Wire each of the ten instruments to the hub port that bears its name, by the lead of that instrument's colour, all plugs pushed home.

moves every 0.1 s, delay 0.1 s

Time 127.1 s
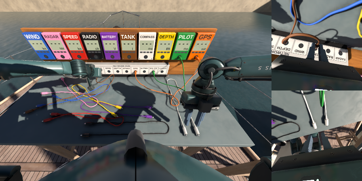C545 R553590294497593463600500493031e617516280 L439596380501571571400500501013e389528292 E500546

L500499508
L500499508
L500499509
L500500508
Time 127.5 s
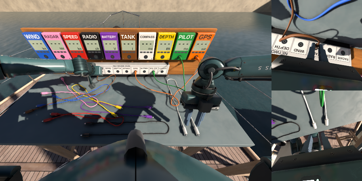C545 R553590294497593463600500493031e617516280 L439596383501571571400500501013e390528294 E500546

L500500506
hold
hold
hold
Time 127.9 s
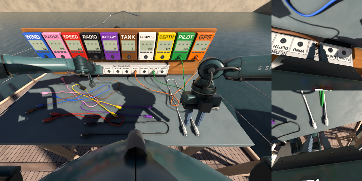C545 R553590294497593463600500493031e617516280 L439596384501571570400500501013e391528295 E500546

hold
L500499507
L500499509
L500499512
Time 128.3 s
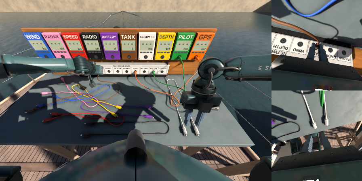C545 R553590294497593463600500493031e617516280 L439596385501572570400500501013e391528295 E500546

L500498513501500500500
L500498511
hold
hold
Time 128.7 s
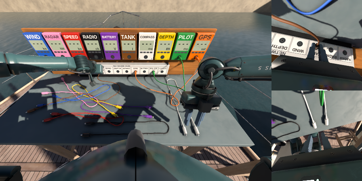C545 R553590294497593463600500493031e617516281 L439596386500573569400500501013e392528296 E500546

R499511502492499501500
R498521504484497501500
R498528504480496501500 L500498510
R498528504481497501500
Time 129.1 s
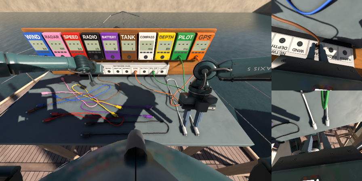C545 R553595295498587450600500495031e612521288 L439596386500573569400500501013e392527296 E500546

R499525502483498501500
R499519502486499501500 L500498509
R500513501491500500500 L500499505
R500508501494500500469 L500501501503500500518
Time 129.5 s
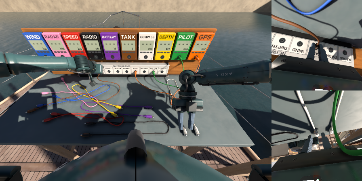C545 R552604296498573432600500498031e606528296 L439596386500573569400500501013e392528296 E500546

R500505500
hold
R499501500 L500500500
hold
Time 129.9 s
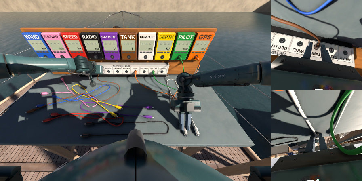C545 R553605296499570429600500498013e605529296 L439596386500571571400500501031e392528295 E500546

hold
hold
hold
R500492501503498500500 L500491495
R499482504505495500500 L498481490499498500500e495485493
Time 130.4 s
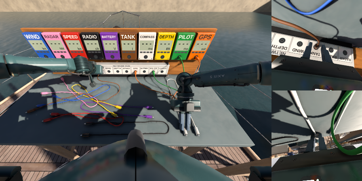C545 R553605296499571429600500498013e605529296 L439596385500571571400500501031e391528294 E500546

R498468512510485501500 L490470479495492499500
R498461522513475502500 L478468471489484499500
R497463531514467503500 L463475471483476497500
R496472536512463504500 L453486474479471495500
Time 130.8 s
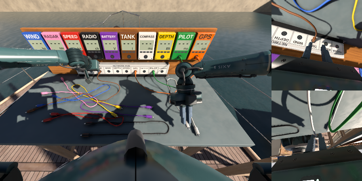C545 R552590304517582445595501530013e601519297 L430583375488580559402500480031e387519289 E500546

R495480540510460505500 L448495474480468492500
R495485541508459505500 L446498471483466492500
R495488540506459505500 L445502467488465493500
R496491539504458505500 L446504464492466494500
